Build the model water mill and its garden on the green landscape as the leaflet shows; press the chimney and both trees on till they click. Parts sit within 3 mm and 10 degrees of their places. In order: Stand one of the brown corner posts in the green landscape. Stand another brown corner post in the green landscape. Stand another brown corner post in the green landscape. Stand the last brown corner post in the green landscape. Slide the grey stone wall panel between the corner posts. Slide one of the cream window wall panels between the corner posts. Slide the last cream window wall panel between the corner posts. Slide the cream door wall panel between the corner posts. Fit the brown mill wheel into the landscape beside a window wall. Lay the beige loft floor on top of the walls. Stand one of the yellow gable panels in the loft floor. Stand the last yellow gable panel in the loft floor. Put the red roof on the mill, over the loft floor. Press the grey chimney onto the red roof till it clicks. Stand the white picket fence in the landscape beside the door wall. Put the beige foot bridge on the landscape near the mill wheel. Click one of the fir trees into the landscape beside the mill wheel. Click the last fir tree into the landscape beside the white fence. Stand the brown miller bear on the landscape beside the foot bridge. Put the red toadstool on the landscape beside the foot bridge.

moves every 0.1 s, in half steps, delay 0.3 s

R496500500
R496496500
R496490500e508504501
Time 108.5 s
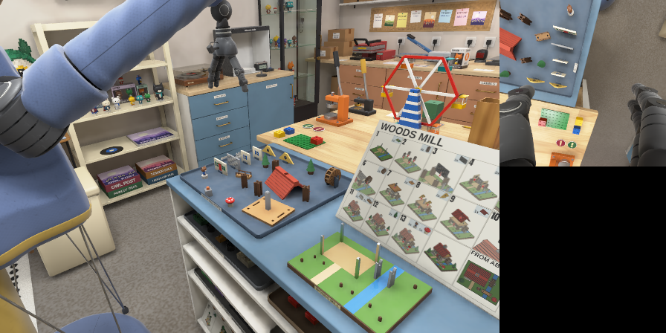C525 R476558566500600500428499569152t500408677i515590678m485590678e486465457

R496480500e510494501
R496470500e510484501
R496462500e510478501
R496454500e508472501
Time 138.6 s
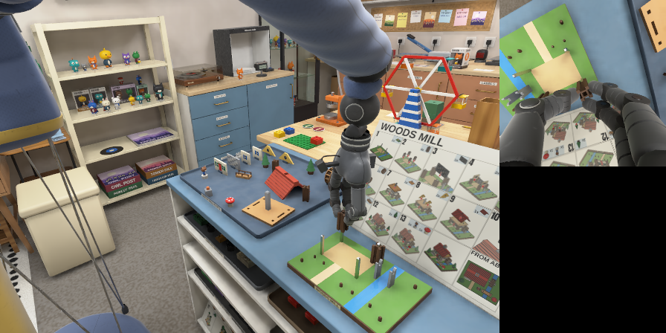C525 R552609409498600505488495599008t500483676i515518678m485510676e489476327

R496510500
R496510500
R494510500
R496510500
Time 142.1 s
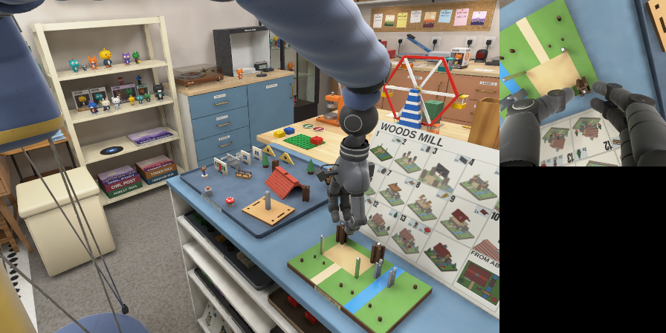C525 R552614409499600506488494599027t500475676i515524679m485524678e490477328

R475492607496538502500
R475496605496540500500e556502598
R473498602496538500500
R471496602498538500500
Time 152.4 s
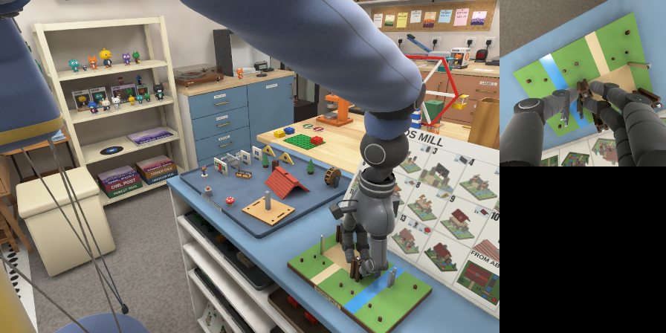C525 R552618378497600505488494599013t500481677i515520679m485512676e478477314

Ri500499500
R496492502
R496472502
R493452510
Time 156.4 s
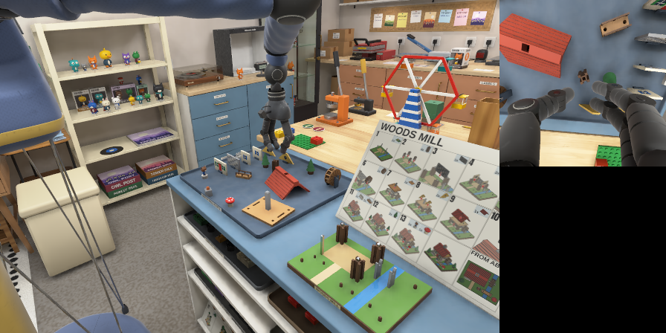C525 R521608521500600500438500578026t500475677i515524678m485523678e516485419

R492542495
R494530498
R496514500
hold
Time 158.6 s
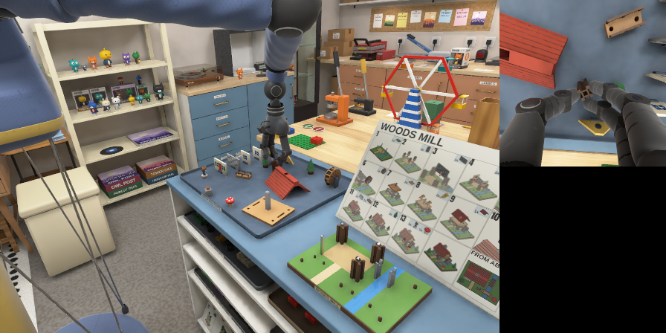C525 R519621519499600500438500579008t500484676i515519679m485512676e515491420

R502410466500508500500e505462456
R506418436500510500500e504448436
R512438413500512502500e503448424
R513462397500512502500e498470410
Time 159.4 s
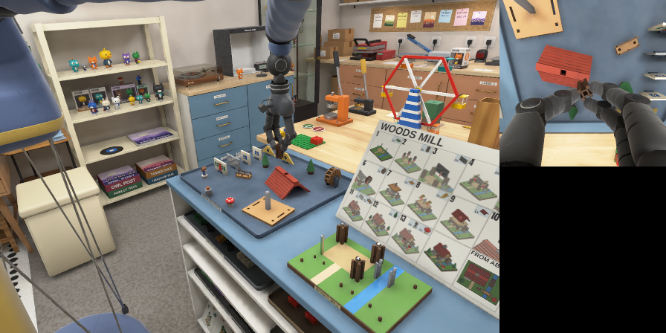C525 R522598498500600501447499585008t500484676i515519679m485512676e516476398

R513502387500514502500
R513496389500516502500
R513498389500516502500
R513500389500514500500
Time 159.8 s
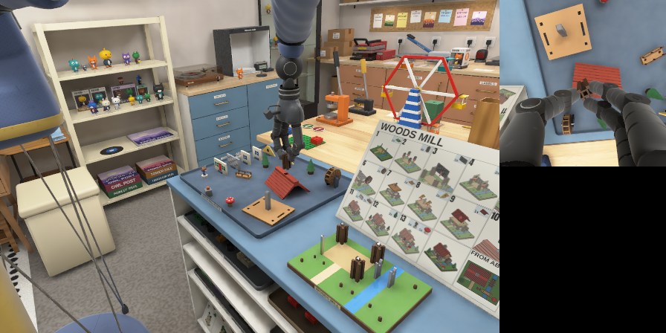C525 R526597475498600501455498590008t500484676i515519679m485512676e512475375

R513500389500514500500
R513500389500514502500
R515498391500514502500
R515498389500514502500
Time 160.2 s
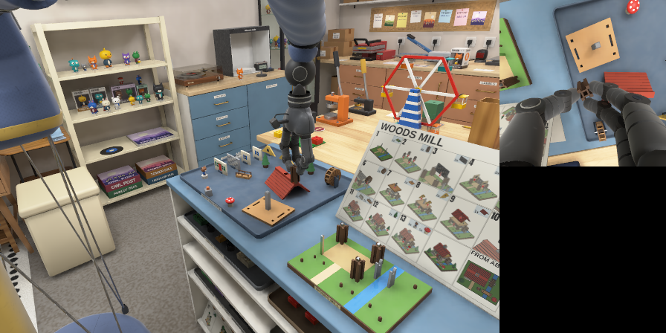C525 R529597454498600502464497593008t500484676i515519679m485512676e504476353

R513500389500514500500e455508427
R513500389500512500500
R513500391500510500500
R513502397500510502500
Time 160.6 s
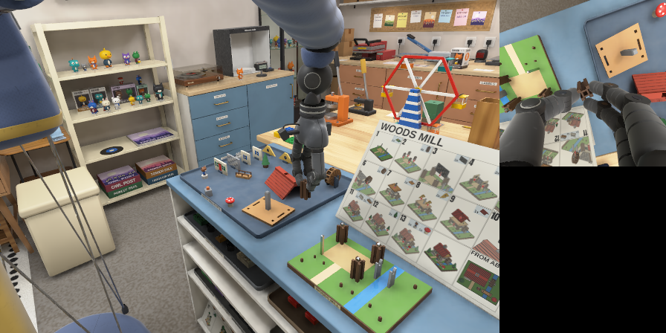C525 R533597427497600503475496597008t500484676i515519679m485512676e494475333

R510508408500508502500
R508516440
R502524472498502498500
R498518494498502498500
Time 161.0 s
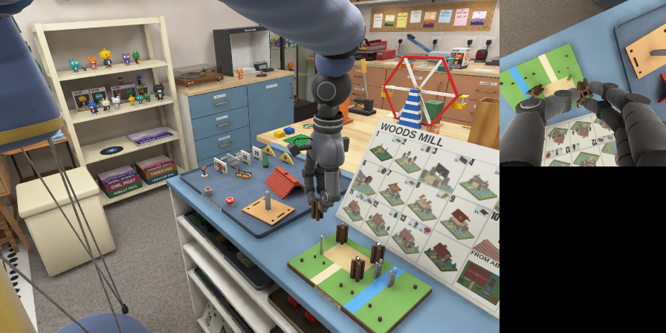C525 R536598407497600504482495598008t500484676i515519679m485512676e482476317

hold
R496498500
hold
hold
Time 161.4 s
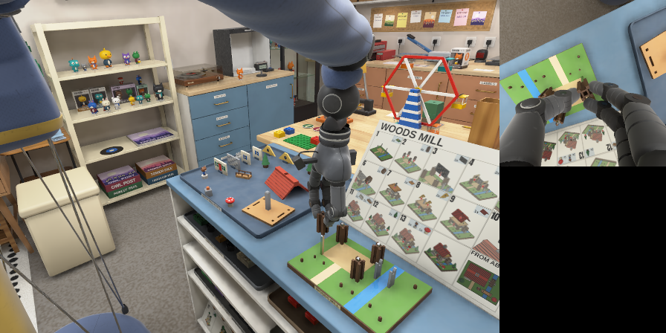C525 R538602399497600504485496599008t500484676i515519679m485512676e478476314

hold
R496498504
Rt500505498i500490496
hold
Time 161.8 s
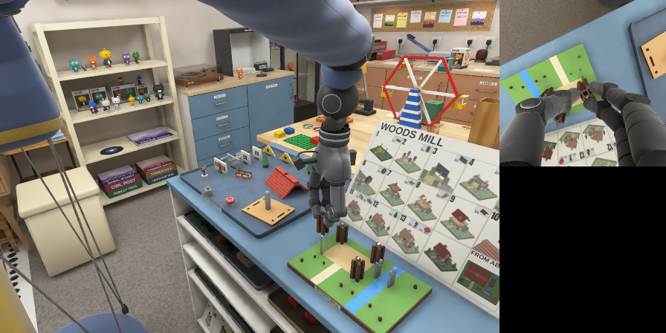C525 R538602398497600504485496599008t500484676i515519679m485512676e478476313

hold
R496500500502502502500
R498504500502504502500
R498506500500504502500
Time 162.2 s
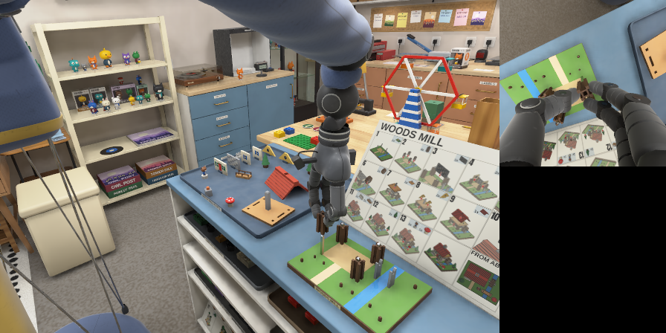C525 R538602399497600504485496599009t500484676i515518678m485512676e478476314

R496508502
R496508502
R496510500
R496510500
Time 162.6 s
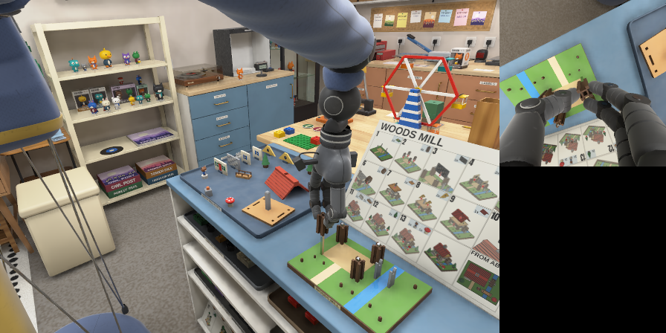C525 R538602399496600504487495599009t500484676i515518678m485512676e479476314

R496510500
R496496500
hold
hold
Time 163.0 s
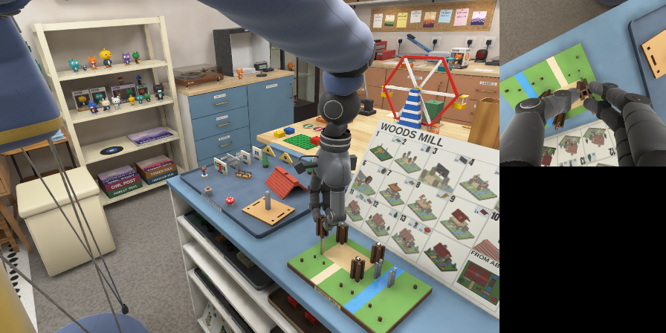C525 R538605399496600504487495599008t500484676i515518678m485512676e479476315

hold
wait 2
R498490500
R496482500
R496484500
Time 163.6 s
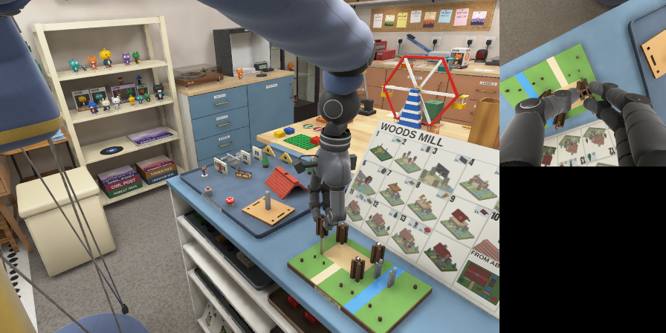C525 R538604399496600504487495599008t500484676i515518678m485512676e479476315

hold
hold
hold
R496500502500496502500
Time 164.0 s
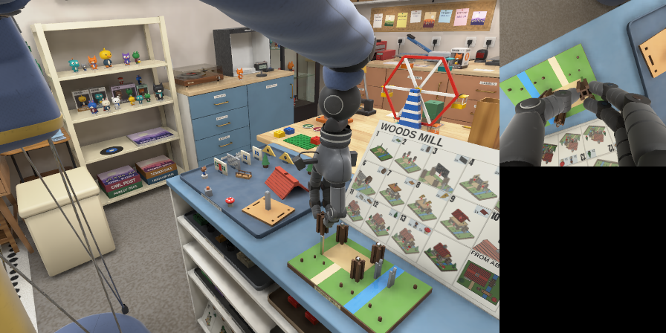C525 R538602399496600504487495599008t500484676i515518678m485512676e478476314

R498502502500490502500
R498504502500490502500
R498506502
R496508502
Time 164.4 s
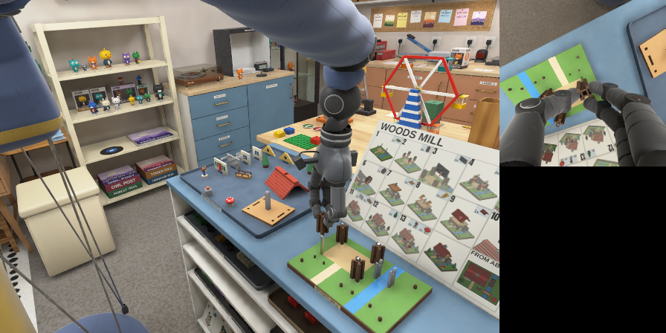C525 R538602399495600504486495599008t500484676i515518678m485512676e479476314

R496510500
R496510500
R496510502
R496510502
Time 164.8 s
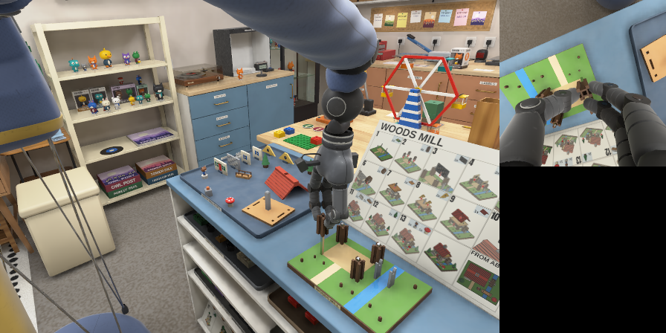C525 R538604399494600504481495598008t500484676i515518678m485512676e480476315

R496510502
R496510500
R496510500
R496510500
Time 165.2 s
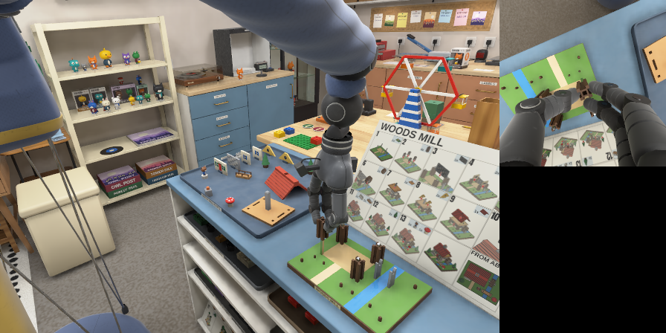C525 R538606399494600504481495598008t500484676i515518678m485512676e480476316

R496510500
R496510500
R496510502
R498510502
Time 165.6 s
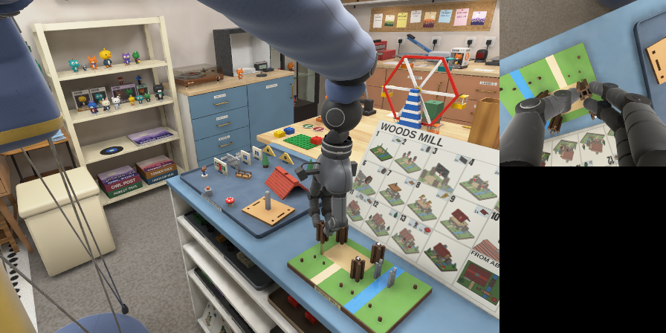C525 R538608399494600504481495598008t500484676i515518678m485512676e481476317

R498510500
R496510500t500504499m500501501
R494510500
R496510502
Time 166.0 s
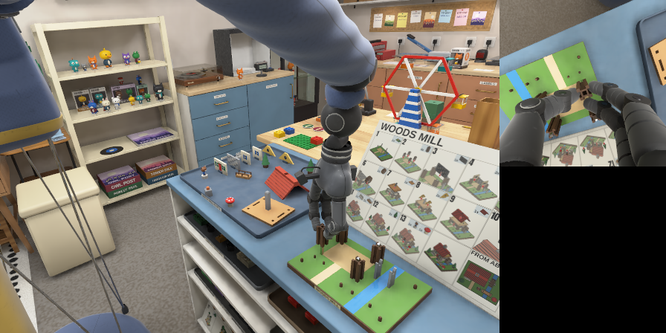C525 R538611399494600504481495598008t500484676i515518678m485512676e482477318

R496510500i500492498
R496510500
R496510502
R496510502t500505498i500491497
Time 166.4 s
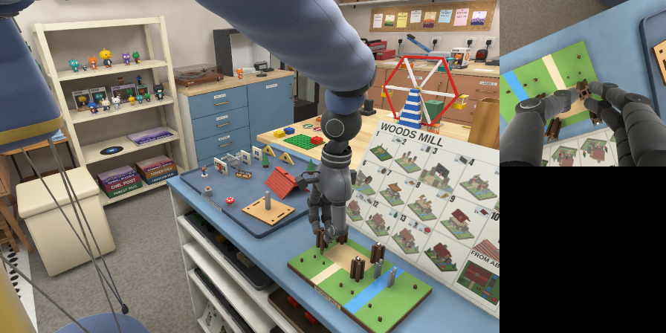C525 R538614399494600504481495598009t500483677i515518678m485513677e482477318

R496510500
R496510500t500506498
R496512500m500499499
R496510500
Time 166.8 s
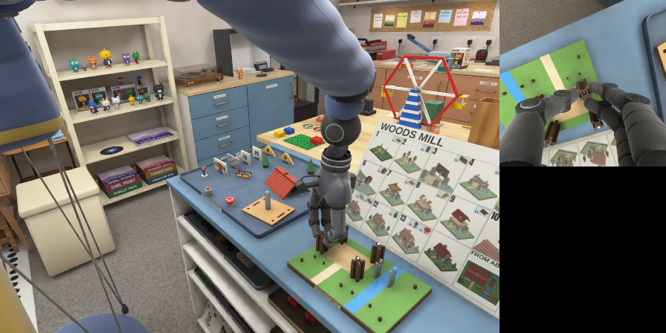C525 R538616399494600504481495598009t500484677i515518678m485513677e483477319

hold
R496500500
R496498500
hold
